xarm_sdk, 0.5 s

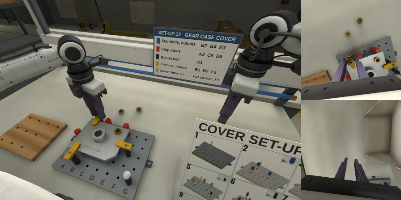R 502 -89 169, 0 0 -100, -99 16 0, 27. L 396 353 106, 0 0 -100, -15 -99 0, 35. Base. Camera 148 31 499, 69 27 -67, 37 -93 0
right.set_servo_cartesian([502.0, -88.9, 169.2, -179.9, -0.1, -99.3])
right.set_gripper_position(182)
left.set_servo_cartesian([396.1, 352.8, 106.0, 179.9, -0.1, -8.6])
left.set_gripper_position(231)
base.move(0.0, 0.0, 0.0)

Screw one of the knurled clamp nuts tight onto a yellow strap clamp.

right.set_servo_cartesian([502.1, -89.1, 169.0, -179.9, -0.1, -99.3])
left.set_servo_cartesian([396.1, 352.7, 106.0, 180.0, 0.0, 21.3])
left.set_gripper_position(0)
base.move(-0.1, 0.0, 0.0)
